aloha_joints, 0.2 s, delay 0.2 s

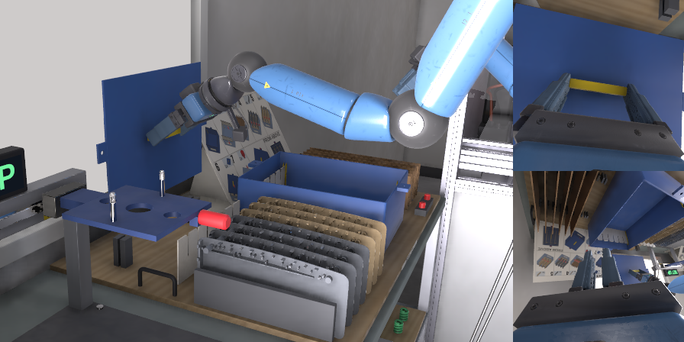R joints 6 11 111 38 -101 -53, 543 -129 309, 32 58 -75, -88 48 0, 16. L joints 24 16 89 -1 -53 1, 650 477 259, 71 34 -62, -43 90 0, 90. Torso joints 825. Base. Camera -372 1084 549, 74 -61 -30, -63 -78 3
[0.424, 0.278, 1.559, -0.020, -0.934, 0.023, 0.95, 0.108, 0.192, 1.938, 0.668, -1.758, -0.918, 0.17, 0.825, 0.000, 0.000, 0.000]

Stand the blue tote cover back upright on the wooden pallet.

[0.423, 0.258, 1.447, -0.026, -0.785, 0.036, 0.85, 0.110, 0.190, 1.941, 0.669, -1.758, -0.919, 0.17, 0.825, 0.000, 0.000, 0.000]
